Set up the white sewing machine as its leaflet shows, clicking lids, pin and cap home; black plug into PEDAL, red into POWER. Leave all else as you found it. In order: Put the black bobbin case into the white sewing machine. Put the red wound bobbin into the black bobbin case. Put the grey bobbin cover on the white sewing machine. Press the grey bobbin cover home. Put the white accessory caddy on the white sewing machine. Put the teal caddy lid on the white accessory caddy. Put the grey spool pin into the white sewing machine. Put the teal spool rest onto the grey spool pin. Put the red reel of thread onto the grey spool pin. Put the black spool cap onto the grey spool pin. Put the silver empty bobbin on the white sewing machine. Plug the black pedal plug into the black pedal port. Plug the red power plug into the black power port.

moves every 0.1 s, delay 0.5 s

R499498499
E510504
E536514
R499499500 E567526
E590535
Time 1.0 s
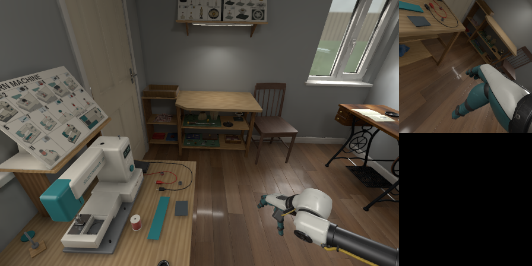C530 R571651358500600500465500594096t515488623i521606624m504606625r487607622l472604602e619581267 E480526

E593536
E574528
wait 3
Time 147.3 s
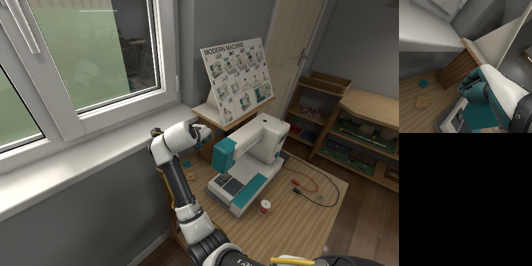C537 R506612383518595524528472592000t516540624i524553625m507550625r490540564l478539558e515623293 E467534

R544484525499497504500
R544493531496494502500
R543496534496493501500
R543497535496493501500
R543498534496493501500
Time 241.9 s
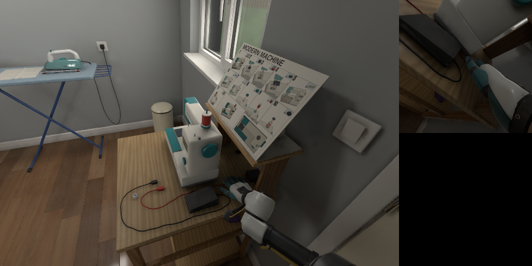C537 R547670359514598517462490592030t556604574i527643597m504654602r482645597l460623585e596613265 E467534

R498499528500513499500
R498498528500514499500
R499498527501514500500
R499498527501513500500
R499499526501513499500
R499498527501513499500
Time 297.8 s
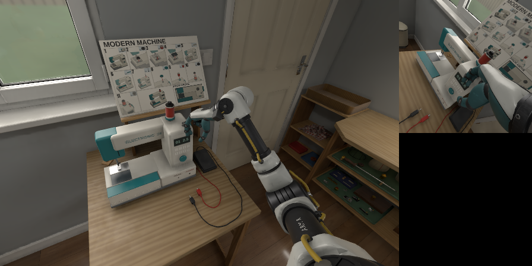C537 R501604383482598498414485548035t515522625i524573626m506571625r490540566l479539560e564603316 E467534

R499530484504482497500
R499530484504482497500
R499531483505482497500
R499532483505482497500
R499532483505482496500
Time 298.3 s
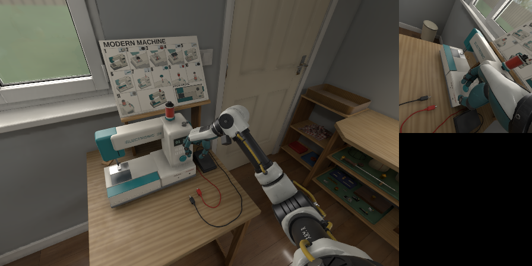C537 R501621375487599500402488516030t515524624i524569626m506569625r490541566l479539559e568607310 E467534

R499531483505482496500
R498532483505483496500
R498531483505483496500
R499528485505484497500
R499522488504487498500
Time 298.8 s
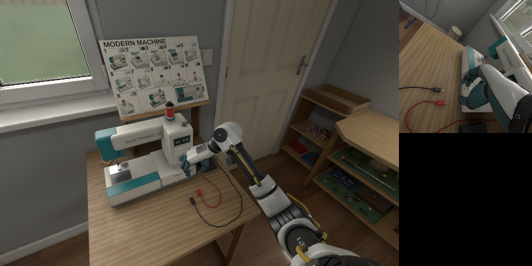C537 R501638367492600505402493483030t515524624i524569626m506569625r490541566l479539560e564614305 E467534

R499517490503491498500
R500508494
R500501497501498499500
hold
R499498499500500500500
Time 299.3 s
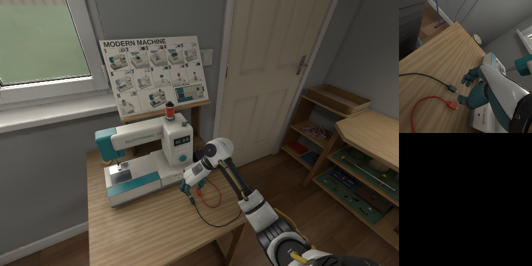C537 R501655359496599512412502453030t515524624i524569626m506569625r490541566l479539560e557621298 E467534

hold
R499498499
hold
hold
hold
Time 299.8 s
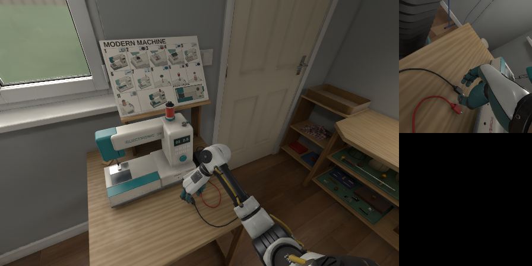C537 R501660357496599514416505446030t515524624i524569626m506569625r490541566l479539560e555623296 E467534

R499500499500502500500
R498502499500505500500
R497502498500505501500
R498502498500503501500
R499505498500502500500
R499509498
R499510499
R500509499
R500506499
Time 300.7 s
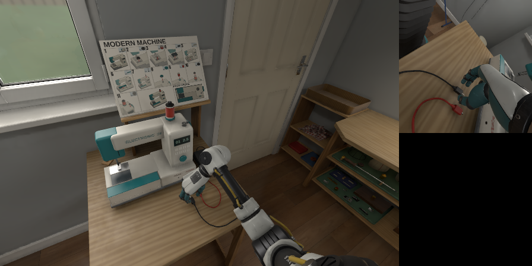C537 R500661357497599514414504450030t515524624i524569626m506569625r490541566l479539560e555624295 E467534

R500504499
hold
hold
R500500499t500505500i500494500m500495500
hold
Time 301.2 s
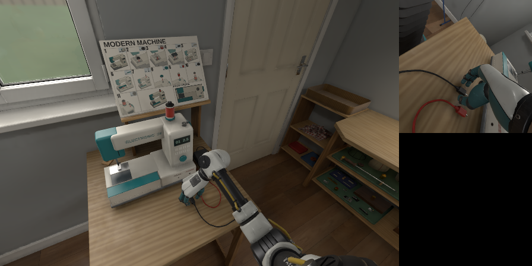C537 R500666357497599514413504451030t515524624i524569626m506569625r490541566l479539560e554625294 E467534

Rt500505500i500494500m500495500
Rt500504500i500493500m500495500
Rt500504500i500493500m500495500
Rt500504500i500493499m500495500
Rt500504500i500492499m500495500
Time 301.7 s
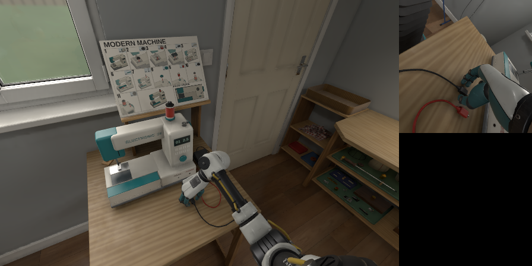C537 R500667357496599514413504451026t515527624i524567626m506567625r490541566l479539560e553625294 E467534

Rt500504499i500496499m500498499
Rt501512496i499493498m500495497r500500498l500500498
Rt502521492i498491496m499492495r500500497l501500497
Rt502522492i497489496m499491496
Rt502522492i497488495m499490495r500500497l501501497
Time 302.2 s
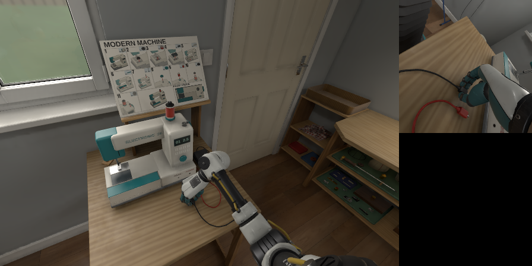C537 R500667357496599514413504451013t515531625i524560626m506560626r490541566l479539560e553625294 E467534

Rm500490496r500500497
Rl500500498
Rr499500497l500500498
hold
Ri498488496r500500497l500501498
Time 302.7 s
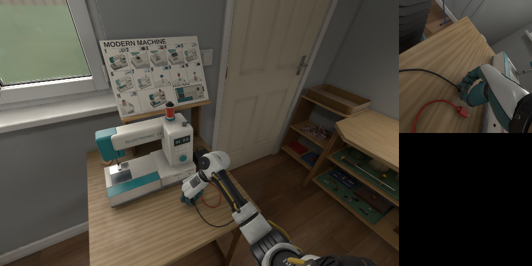C537 R500667357496599514413504451011t515533624i524558626m506559625r490541563l479539557e553625294 E467534

hold
R497491503500500501500t503521493r500501498l500501498
R493477508499501503500
R487471515497501505500
R483478520496501507500t503522492m499490495r500501499l500501499
R482487519496501507500
R485492515498501505500
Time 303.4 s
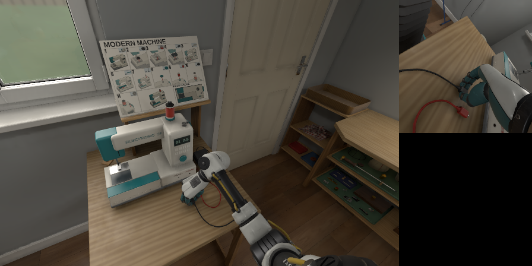C537 R500667357497599514413504451011t515533624i524558626m507559625r490541558l479541553e553625294 E467534

R491494509499501503500r500501499
hold
R499498500
hold
hold
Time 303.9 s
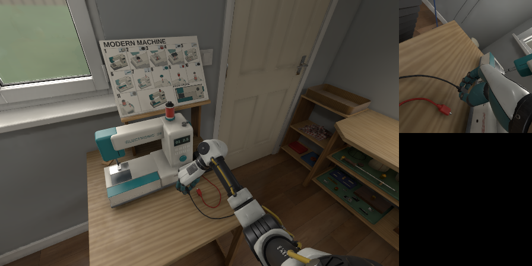C537 R493658365488599509412493453011t515533624i524558626m506559625r490542557l478542551e548620302 E467534

hold
hold
hold
R498499503500498501500
R496500507500496501500
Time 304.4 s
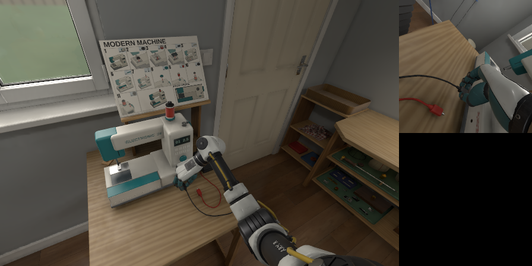C537 R491657367485599508412491454010t515533624i524558626m506559625r490543556l478542551e546619304 E467534

R495500507500496501500
R496500505500497501500
R496499505
R496498506
R496498505
R498499504t504522492
R498498503
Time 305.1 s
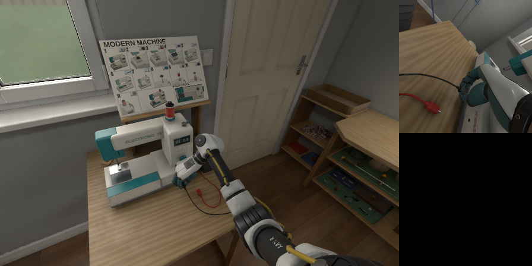C537 R489658370484598507414489451010t515533624i524558626m506559625r490543556l478542551e542617307 E467534

R498497503
R498498502
R498498502
R498498502
R498497502
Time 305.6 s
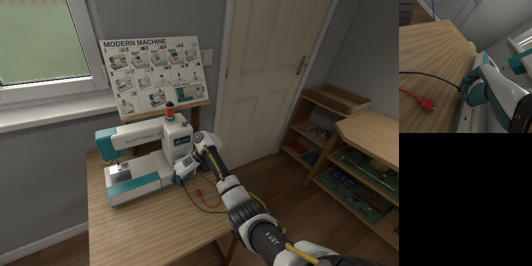C537 R488658373483598507414489449010t515533624i524558626m506559625r490543556l478542551e539615310 E467534

hold
hold
R499498500
hold
hold
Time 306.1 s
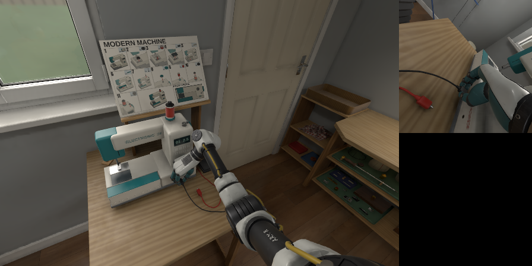C537 R487658374483598506414489449011t516533624i524558626m506559625r490543556l478542551e537614311 E467534

Rt502526490i497485494m499489495
Rt504536482i496479491m499484492
Rt504537481i496479490m499483491
R499498500501500500500t504538480i494478490m499483491
R499499500502500501500i490481491
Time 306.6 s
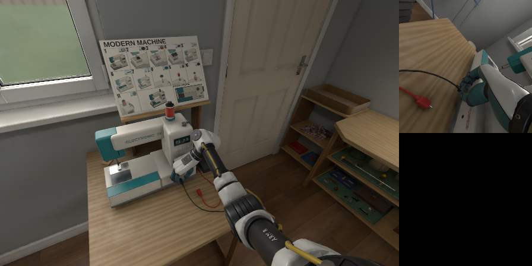C537 R487658375483598506414489449011t517533624i524558626m506558625r490543556l478542551e536613312 E467534

R498498502503500501500
R498498504i496477490m503483491
R498498505
R498498506t503536482i498475489
R498498506
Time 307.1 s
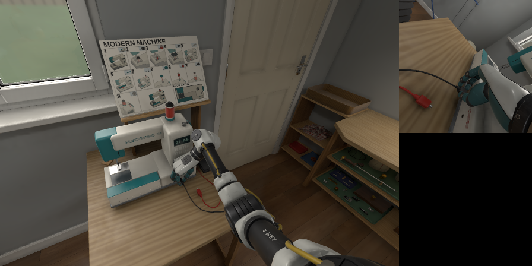C537 R487658375483598507414489449009t516533624i526558626m503558625r490543556l478542551e536613311 E467534

Rt500535482
hold
hold
R500499504502499501500t498535482
R500499505502497501500
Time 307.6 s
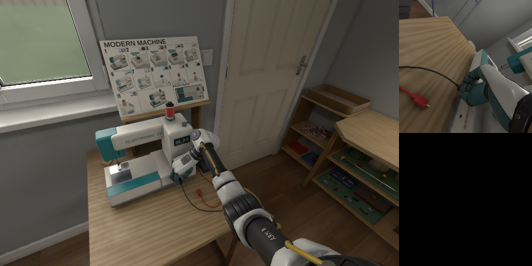C537 R486659376482598508415489449009t519535624i523560626m506558625r490543556l478542551e535613313 E467534

R500499506
R498498507
R498498507
hold
hold
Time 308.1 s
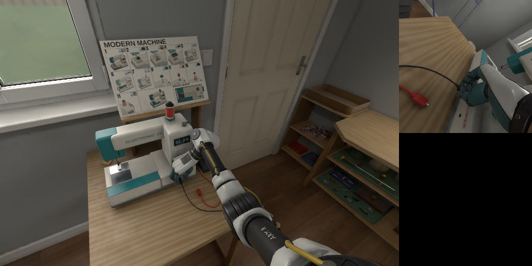C537 R486659377481598509416489447009t519535624i524560626m506558625r490543556l478542551e535612313 E467534

R500498501t498535483
R500498499500502499500
R501498497498503499500
R501497496498503499500
R502497496
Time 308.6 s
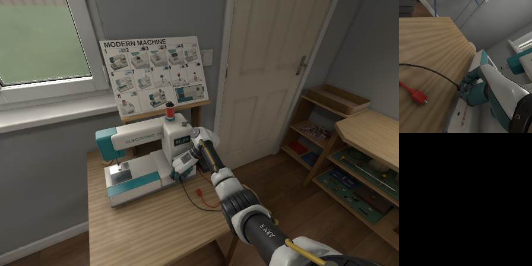C537 R486659378481598508417489446009t518535624i524560626m506559625r490543556l478542551e533611315 E467534

Rt499536482i496477490
hold
hold
hold
hold
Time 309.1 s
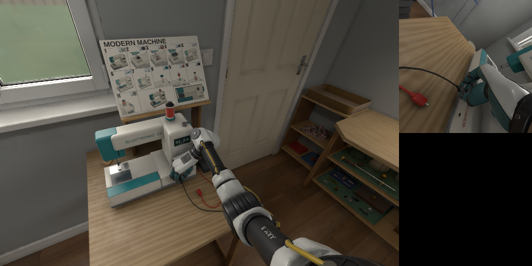C537 R486658376483598507415489449009t516534624i524558626m505558625r490543556l478542551e535612313 E467534

R500498498
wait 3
Rt500523491i500485494m500489495
Rt500504499i500497499m500498499
Rt500498500i499502500m500502500
Rt500497500i499504500m500504500
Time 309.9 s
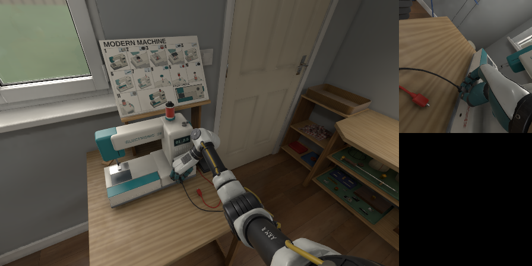C537 R486659376483598507414489449010t514534624i521558626m505558625r490543556l478542551e535612312 E467534

Rt500493500i499509500m500508500r500499501l500499501
R500498499t501490500i501512499m500511500r500497503l500500503
Rt501494500i502508499m501507500r500498506l500499504
Ri502503499r500499504l501497504
Ri502499500r500500503l501498505
Rt500501500r500500502l500500503
R500495498r500500502l500500503
R503489495r500500502
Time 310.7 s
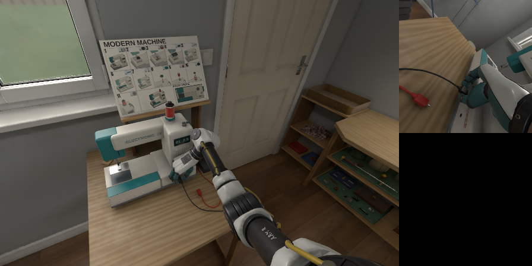C537 R486659376483598507415489449026t514526624i521567626m505567625r490541557l478541552e535612312 E467534

R505485492r500500502
R506484490r500500502
R507486488r500500502
R508486488
R506489489
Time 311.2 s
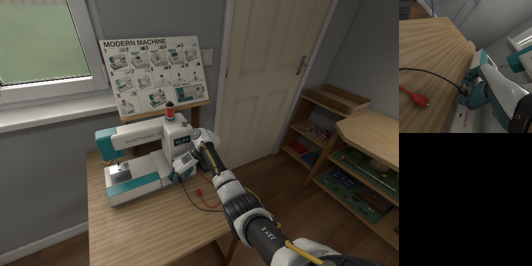C537 R486658376483598507415489449031t515524624i523570626m506570625r490540563l478540558e535612312 E467534

hold
hold
hold
hold
R516507495501503496500
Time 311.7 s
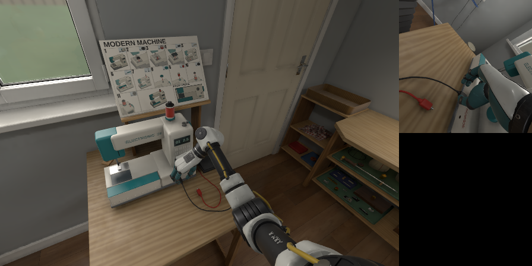C537 R489651371483598507415489449030t515524624i523569626m506570625r490540566l478539559e543615309 E467534

R531516491503506492500
R536519489504507491500
R529515491503506493500
R522511494502504495500
R515508496502503496500
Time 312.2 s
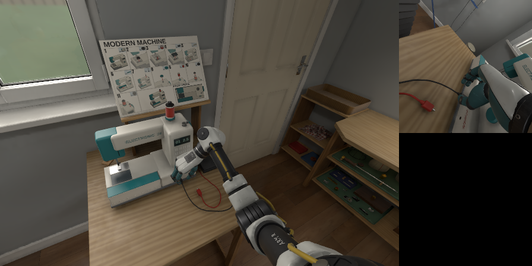C537 R490650370483598507415489449030t515524624i523569626m506570625r490540566l478539559e544615309 E467534

R507503497
R502500498
R500498499
hold
hold
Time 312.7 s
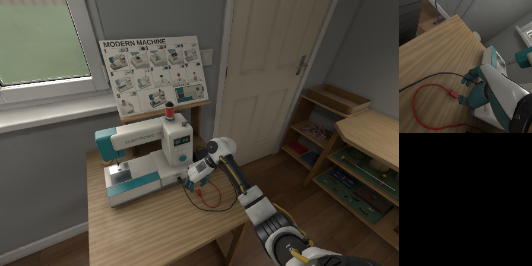C537 R505659367496599513409502458030t515524624i523569626m506570625r490540566l478539559e557619302 E467534

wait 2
R499506499
R499513499500499500500
R499514499
R499510500501499500500
R500508499
R500505499
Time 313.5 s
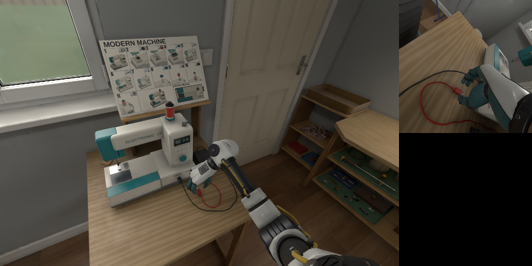C537 R508660367498599514409504459030t515524624i523569626m506570625r490540566l478539559e559619300 E467534

R500502499
hold
hold
Rt500504500i500494500m500495500
hold
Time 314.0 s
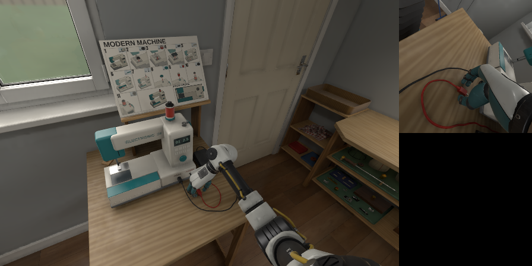C537 R507667367498599514409504458030t515524624i523569626m506570625r490540566l478539559e557621299 E467534

Rt500504500m500495500
Rt500504500i500494500m500495500
Rt500504500i500494500m500495500
Ri500494500m500495500
Rt500504500i500493499m500494499
Rt500499500i500498499m500494500
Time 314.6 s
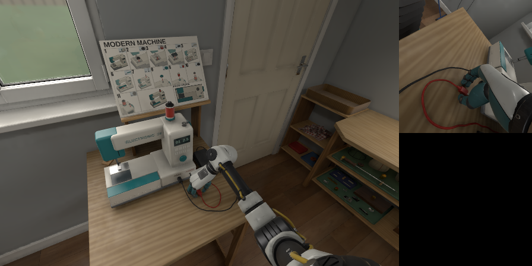C537 R507667367498599514409504458024t515527624i524566626m506566625r490540566l478539559e556621300 E467534

Rt500503499i500497499m500498499
Rt501512496i499494498m499496498r500500498l501500499
Rt502521493i498491497m499494496r500500497l501500497
Rt503523492i498489496m499492495
R499499499t503521493m500491496r500500497
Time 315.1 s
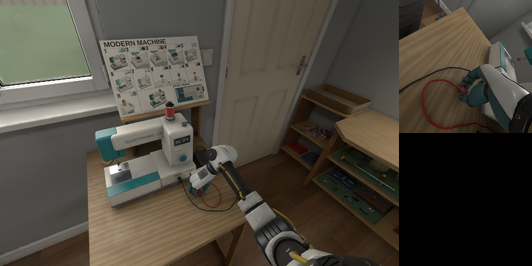C537 R507667367498599514409504458014t515531624i524559626m506560626r490540566l478539559e556621300 E467534

Rm500491496r500500497l501500498
Rl501501498
Rr500500497l500501498
Rl500500498
Rr499501497l500500498
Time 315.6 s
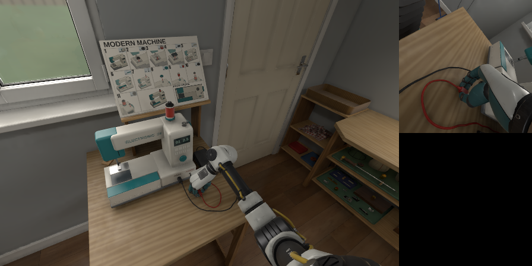C537 R507667367498599514409504458011t515532624i524558625m506558625r490540563l479539557e556621300 E467534

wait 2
R498486499499499501500r500501499l500501499
R497474499498499503500
R495473500497499508500
R494483499494499512500r500501499l500501499
R492487499493498514500
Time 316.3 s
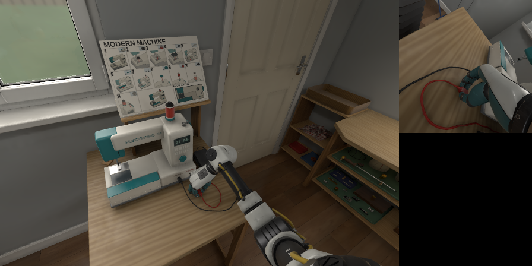C537 R507667367498599514409504458011t515532624i524558625m507558625r490541558l479540553e556621300 E467534

R491488500493498514500
R492488500494499513500
R493490499495499512500
R494491499496499510500
R496494499497499507500
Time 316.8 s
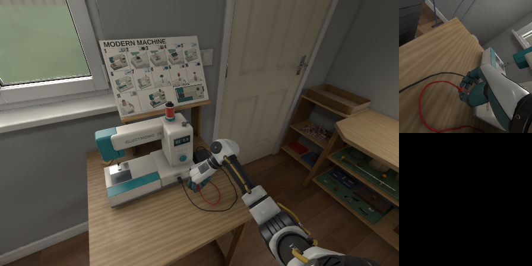C537 R505659367488599509410493456011t515532624i524558625m507558625r490542557l478541552e560618303 E467534

R498496499498499504500
hold
hold
hold
hold
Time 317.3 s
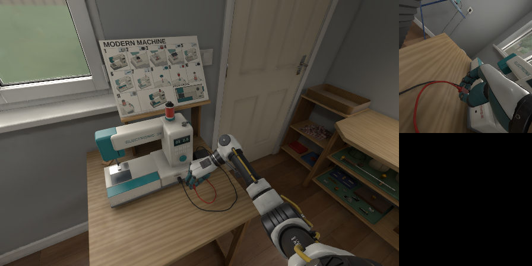C537 R500654366466594498416469456011t515532624i524558625m507558625r490542556l478542551e561614306 E467534

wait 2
R501503510
R503508520499500500500
R502509523
R502508519t504521493r499501499
R501505516500500499500
R499502512
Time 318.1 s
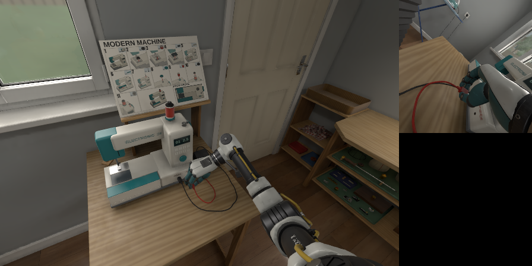C537 R500653366463593496417465456011t515532624i524558625m507558625r490542556l478542551e560613307 E467534

R497499509
R496498506
R497497503
R498497502
R499498501
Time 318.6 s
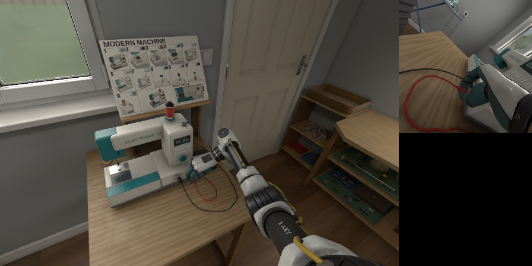C537 R501658377463593494417464457011t515533624i524558625m507558625r490543556l478542551e549607316 E467534

R498498502
R498498502
R497498502
hold
hold
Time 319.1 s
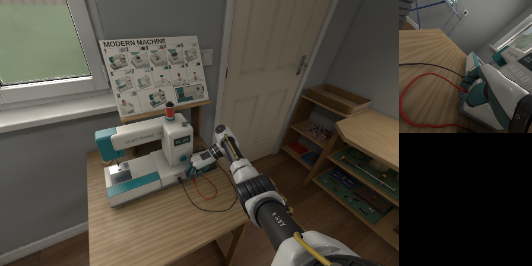C537 R500659381463593494417464457011t515533624i524558626m507558625r489543556l478542551e543602321 E467534

Ri497487496
hold
hold
Rt502529487i496482492m498485493
Rt503535483i495479490m498482491
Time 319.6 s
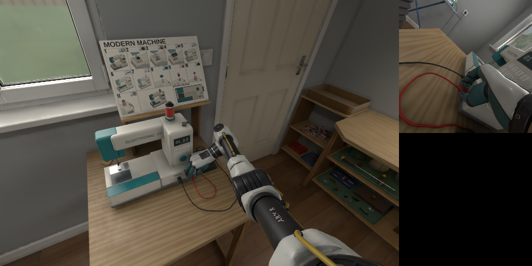C537 R499659382463593494417464457010t517533624i525559626m507559625r489543556l478542551e540599323 E467534

Rt503536482i495477490m499481490
R499497501501500500500i495477490m501481490
R500498503502500500500
R500499505503501501500i499474488
R499499505503501501500
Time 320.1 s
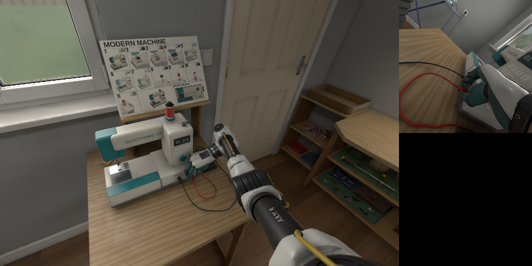C537 R499659382463593494417464457010t517533624i525559626m506559625r489543556l478542551e540599323 E467534

R498498505t500535482i494476489
hold
hold
hold
hold
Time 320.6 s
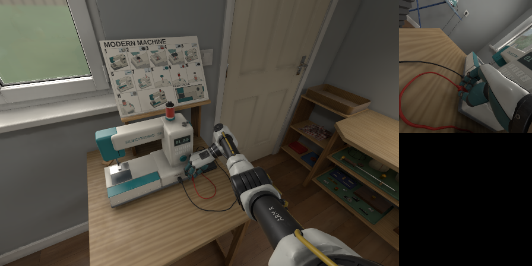C537 R499659382462593495418464456009t518534624i525559626m504558625r489543556l478542551e540598324 E467534

R498498504
R498498504500500500500t499535483i493476489e487473514
R498497503e486470516
Rt502536482i494478490e491480509
R497497503501501499500
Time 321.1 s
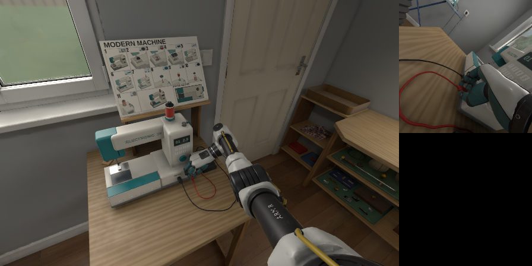C537 R498659383462592496418464455009t518534624i526559626m504558625r489543556l478542551e538597325 E467534

hold
Rt500534483i503475489
hold
hold
Rt498534482i499476489
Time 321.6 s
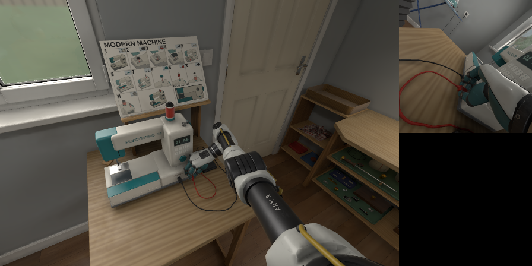C537 R498659383462592494419464455009t518535624i523560626m504559625r489543556l478542551e534588330 E467534

Re504507497
hold
Rt497534483
hold
Rt496534482
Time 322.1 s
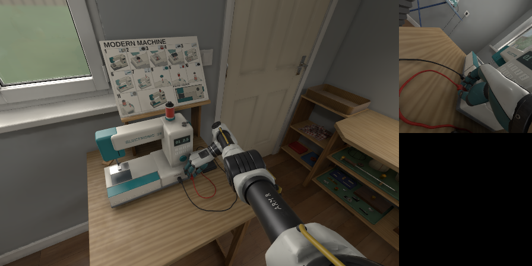C537 R498659384463593495418464455009t520535624i522560626m504558625r489543556l478542551e534587330 E467534

hold
R500498502500502500500e505509496
R501498501500503499500t495534482e513523489
R501497499
hold
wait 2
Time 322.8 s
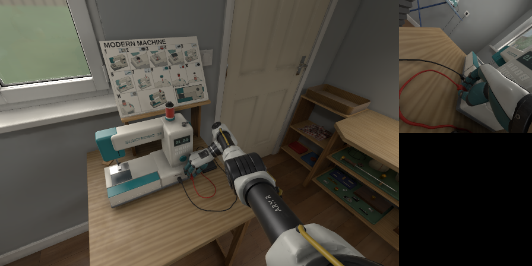C537 R498659384463593495418464455009t520535624i519560626m504558625r489543556l478542551e534589329 E467534

R500497499t495534483
R500496500e506509498
Re509517497
Re512523496
R500496500e513525496
